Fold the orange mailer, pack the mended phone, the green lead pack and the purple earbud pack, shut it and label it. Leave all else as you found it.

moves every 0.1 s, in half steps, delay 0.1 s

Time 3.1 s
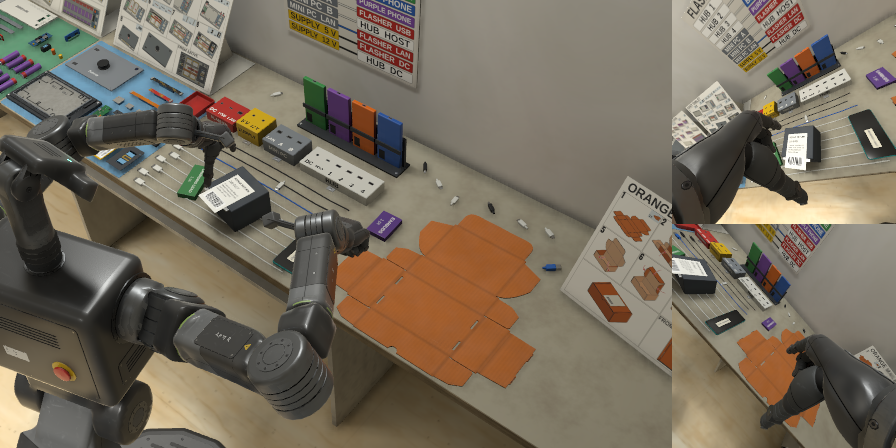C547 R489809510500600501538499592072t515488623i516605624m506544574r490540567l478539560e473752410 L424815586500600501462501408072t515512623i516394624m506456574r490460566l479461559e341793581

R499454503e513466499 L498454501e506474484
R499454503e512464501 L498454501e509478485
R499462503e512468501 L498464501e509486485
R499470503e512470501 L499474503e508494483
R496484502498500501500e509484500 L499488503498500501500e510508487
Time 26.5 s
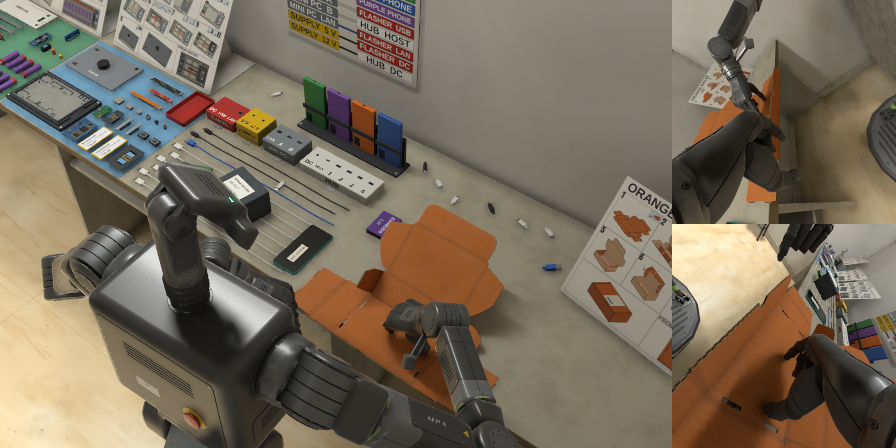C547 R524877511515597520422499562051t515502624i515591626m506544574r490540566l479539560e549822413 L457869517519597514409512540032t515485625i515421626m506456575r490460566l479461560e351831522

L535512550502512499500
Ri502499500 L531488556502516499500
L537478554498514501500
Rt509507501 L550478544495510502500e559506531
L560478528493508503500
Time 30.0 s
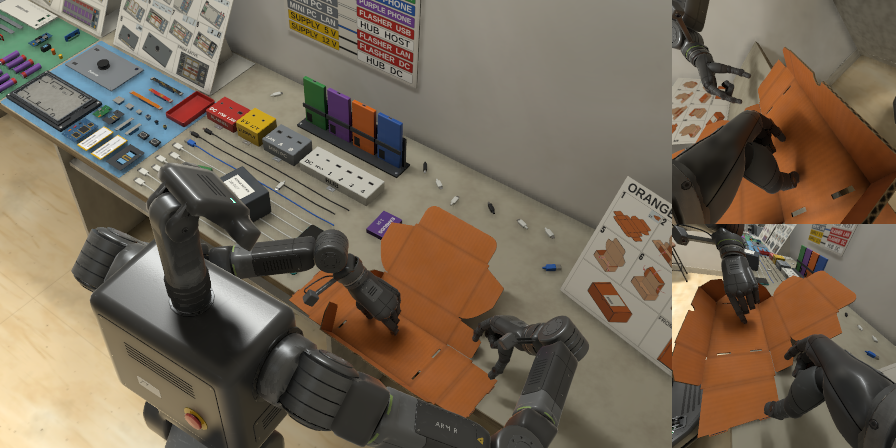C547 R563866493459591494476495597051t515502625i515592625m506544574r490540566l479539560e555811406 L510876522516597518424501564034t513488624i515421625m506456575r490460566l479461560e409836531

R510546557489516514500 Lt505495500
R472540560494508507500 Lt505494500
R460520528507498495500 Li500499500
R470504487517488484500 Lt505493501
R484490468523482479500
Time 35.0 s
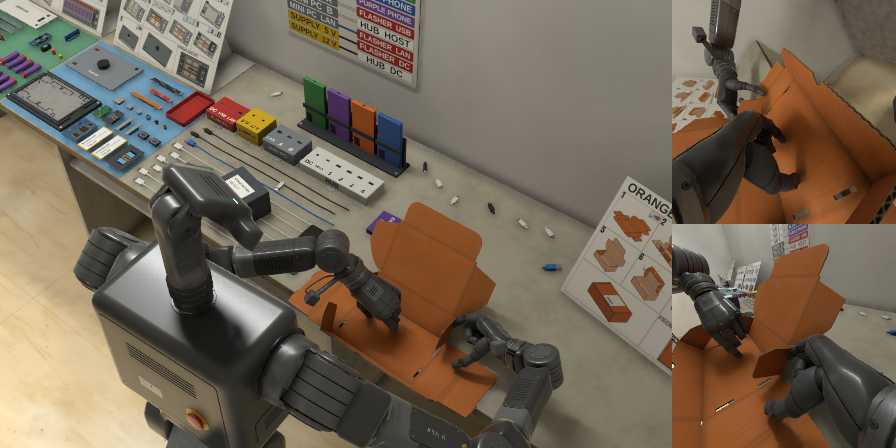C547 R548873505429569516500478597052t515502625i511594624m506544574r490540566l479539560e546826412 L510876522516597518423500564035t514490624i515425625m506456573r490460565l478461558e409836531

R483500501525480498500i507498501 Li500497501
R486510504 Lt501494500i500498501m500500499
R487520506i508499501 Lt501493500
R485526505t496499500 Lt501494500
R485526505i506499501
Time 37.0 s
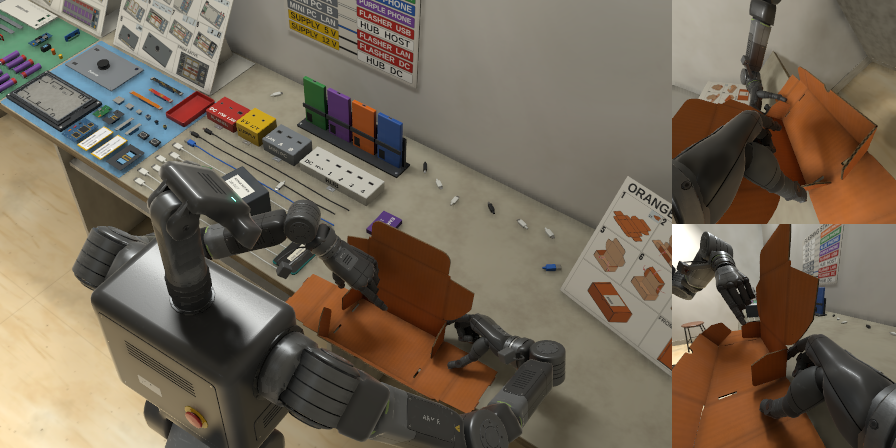C547 R546874506426566509481466592050t523502624i516591626m506544574r490540566l479539560e544828424 L497858528524596514421511561070t515511623i515396624m506456574r490460566l479461559e397833538

Rt468496495i500498501 L388506547491484474500e345496470
Ri501498500 L386510548491484474500e345484461
Rt470496495e498502501 L387520545490482472500
Rt470495495i502499500 L397538539487482471500
L403558534486480469500
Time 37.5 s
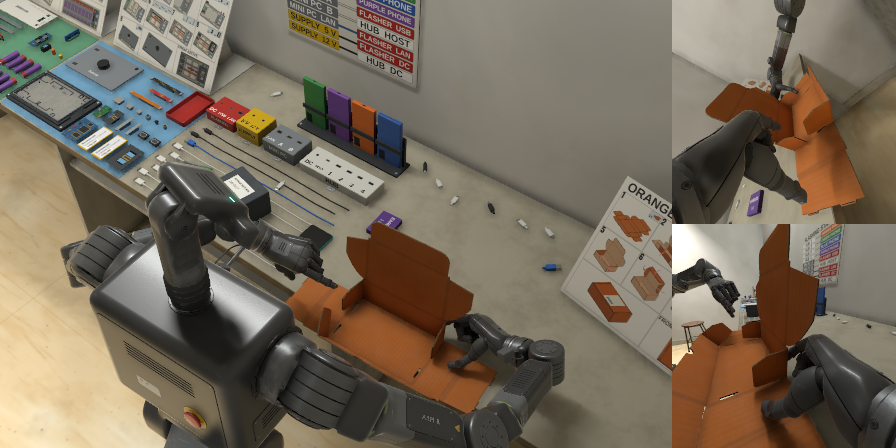C547 R545874506426567509481467592050t521502624i514591626m506544574r490540566l479539560e544827424 L470859539544589511419535547070t515511623i515395624m506456574r490460566l479461560e360830531

L406570530487478466500e420506402
L408576530489478465500e451534379
Rt470496495 L412580528488478468500e486552373
Ri502499500 L428588525490480472500e517556390
Rt471497495 L453604518491482475500e546560416
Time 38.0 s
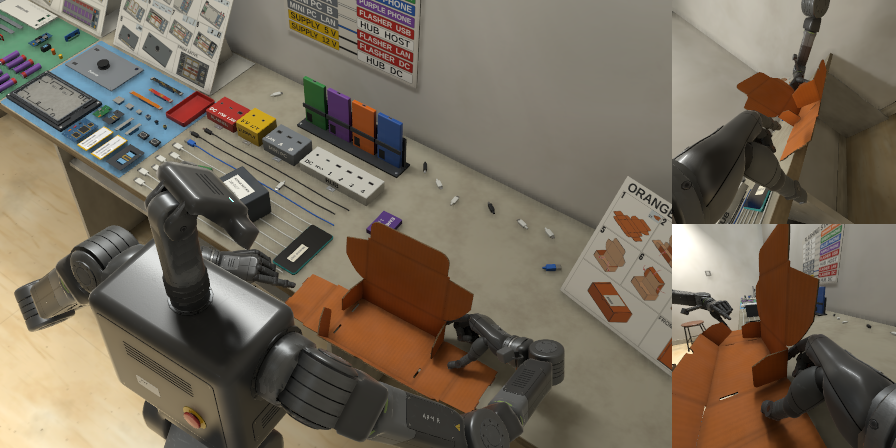C547 R545874506426567509481467592051t520502624i515591626m506544574r490540566l479539560e545827424 L448875546566574512426561528070t515511623i515395624m506456574r490460566l479461560e342833507

L480600509495488483500
Ri502499500 L495564502496494491500
Rt471498495i502499500
Rt470498495
Rt470499495
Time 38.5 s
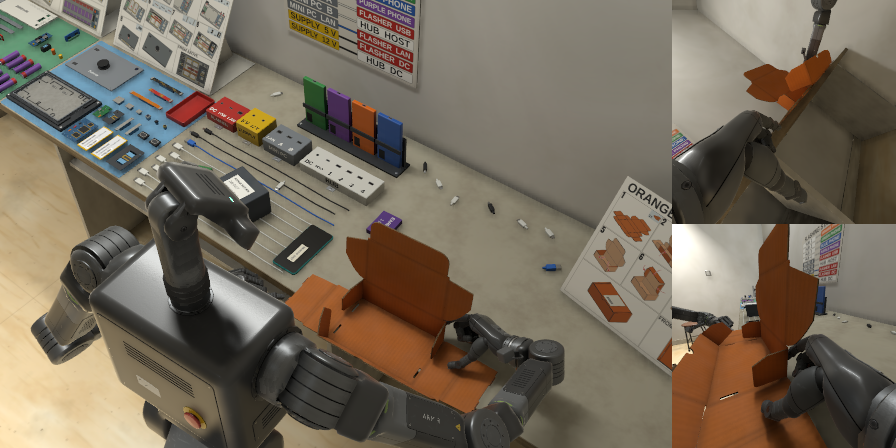C547 R545874506426567508481467592051t520502624i515592625m506544574r490540566l479539560e545827424 L443890548573567514432570521070t515511623i515395624m506456574r490460566l479461560e351843495

L503502501
Rt471500495
L503506492500498500500
Rt473500495i502499501 L499518468500492500500
Rt471501495 L501526454500488500500
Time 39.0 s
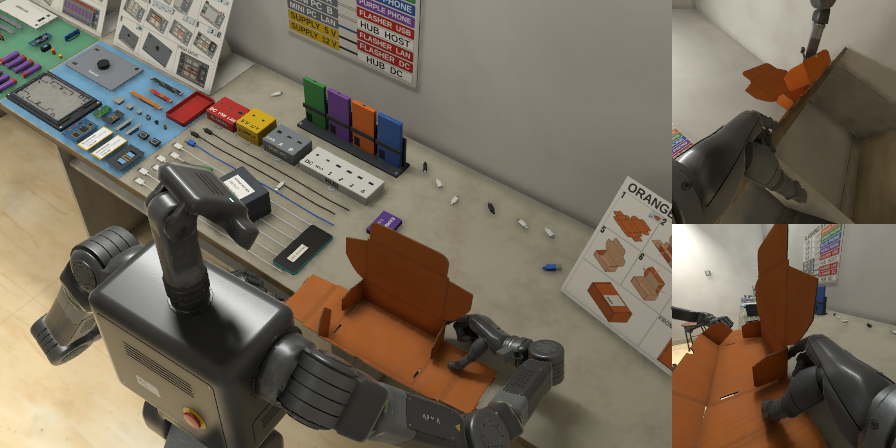C547 R545874506426567508481467592051t521502624i515592625m506544574r490540566l479539560e545827424 L443891547573567515431570520070t515511623i515395624m506456574r490460566l479461560e351843494

Ri501499501 L516516462
Rt474501496 L530490483497498503500
Rt475500497 L526450499494508511500
Rt476499497 L514422507490516517500e440450572
Rt477499497i501497501 L510414507486522524500
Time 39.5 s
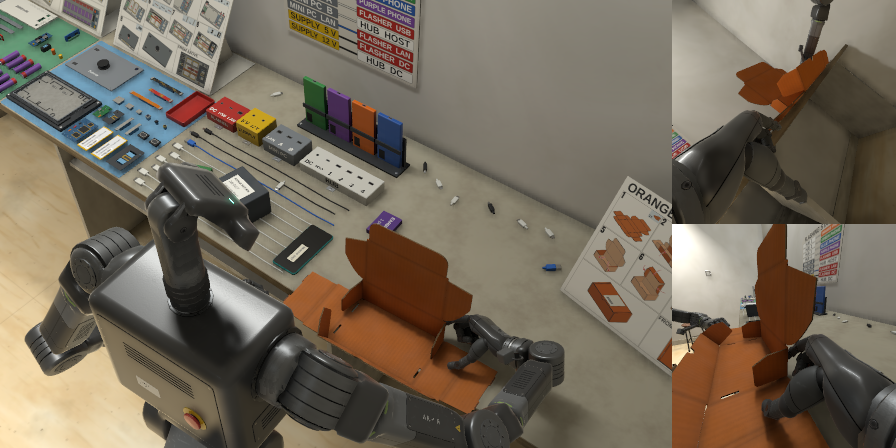C547 R545874505426567508481467592050t521503624i515593625m506544574r490540566l479539560e545827424 L447888540569571514428567518070t515511623i515395624m506456574r490460566l479461560e349843488

Rt478499497 L512424501483522527500
Rt481499498 L513432499481520530500
R495520498t480500498i501497500 L515438495479518531500
L524440494477514532500
Rt481501499 L531444491475508533500
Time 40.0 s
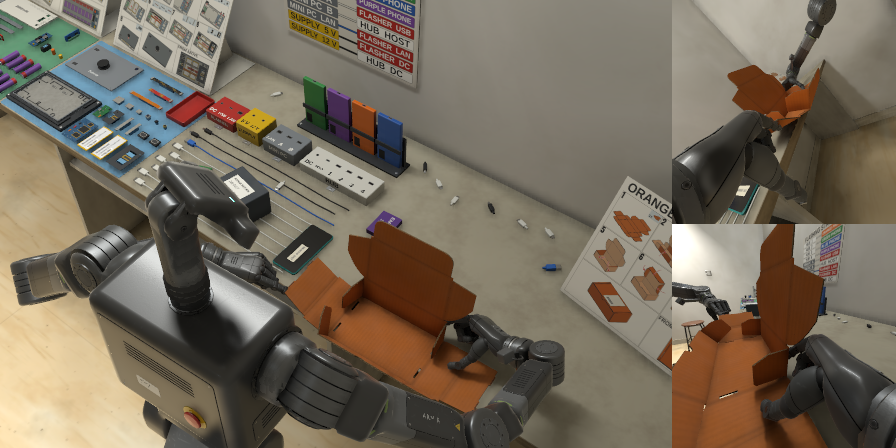C547 R545875506426567509480466592051t522502623i515593626m506544574r490540566l479539560e545827424 L449871539550586492417550522070t515511623i515396624m506456574r490460566l479461560e339825516

Ri501496500 L539442489475502533500i500499500
Rt479502499 L545446482472494530500i501498500
Rt478502499 L550448476472486525500
Rt477503499 L554454470472480521500
Ri501495501 L556462464474472516500i500496499
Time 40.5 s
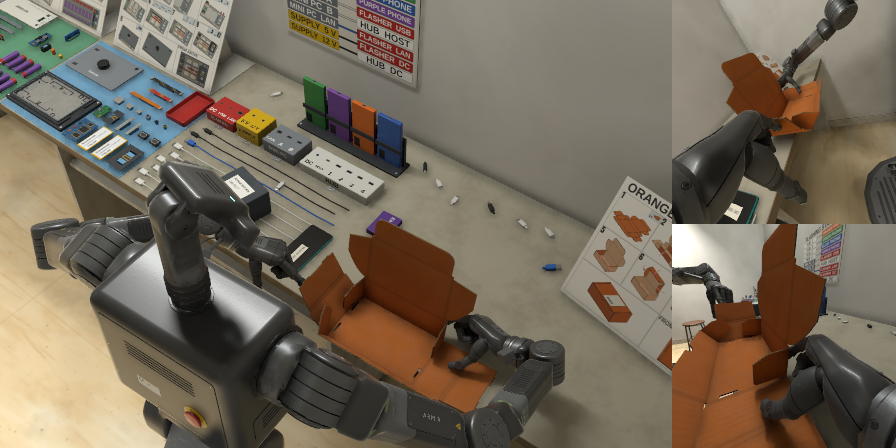C547 R545875506426567508480466592050t522503623i515593625m506544574r490540566l479539560e545827424 L458858534528592473406532510069t515511623i516398625m506456574r490460566l479461560e347818533

L557472460478466510500
L556482453482462504500i500495498
Rt476502498 L553490452488460499500
Ri501494500 L549500452494460496500i500497499
L545506454501460493500
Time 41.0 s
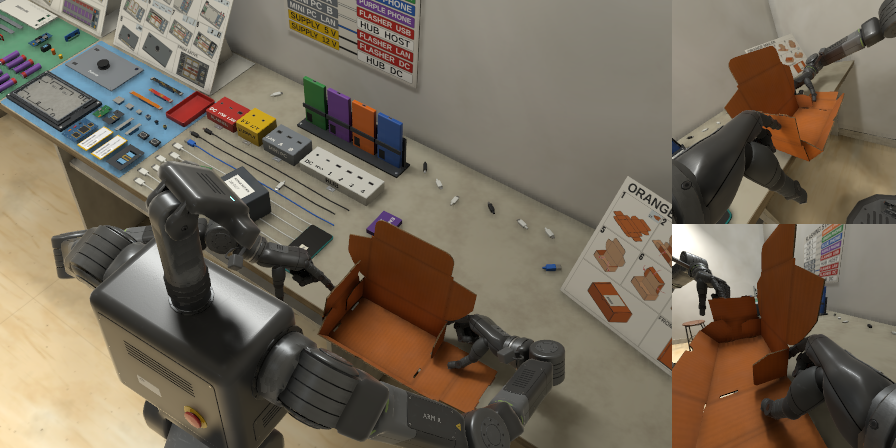C547 R545874506426567508480467592050t522504624i515593625m506544574r490540566l479539560e545827424 L471853522532589468406526478071t515511623i515394623m506456574r490460566l479461560e355826532

Rt475502498 L541514460505460491500i500499500
Ri502494501 L539520463510460489500
Rt474502498 L533526466515462489500i501500500
L530532469519464489500i501501500
Rt474502497 L529536472522466490500
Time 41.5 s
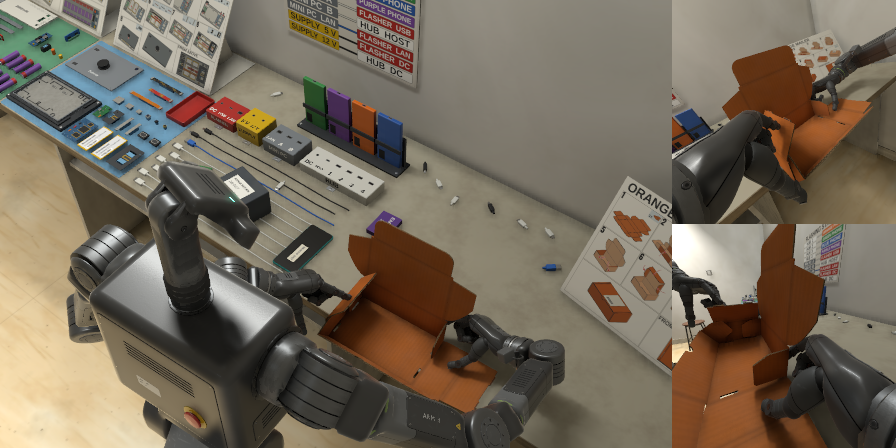C547 R545874506426567508480467592050t521504624i515593625m506544574r490540566l479539560e545827424 L481857513548587488421537451071t515511623i514394623m506456574r490460566l479461560e363845507

Rt473502497 L525536478519472494500
Rt473501497i502493501 L516524486512484497500
L507514495i502498500
Rt472501496
Li503498500
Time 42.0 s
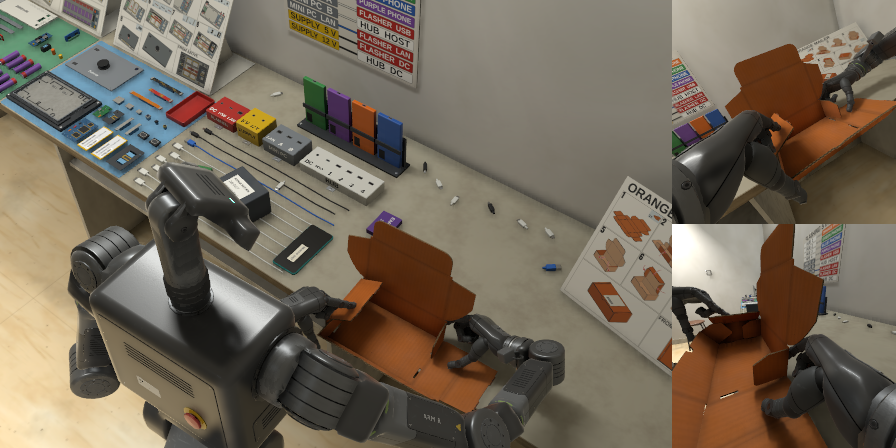C547 R545874506426567508480467592049t521504624i515593625m506544574r490540566l479539560e545826424 L485861510554584506433547443070t515511623i514395624m506456574r490460566l479461560e368851480

Rt470501496
Rt471501497
Ri501492501 Li502501501
hold
L506504504504500498500t500495501i500506502
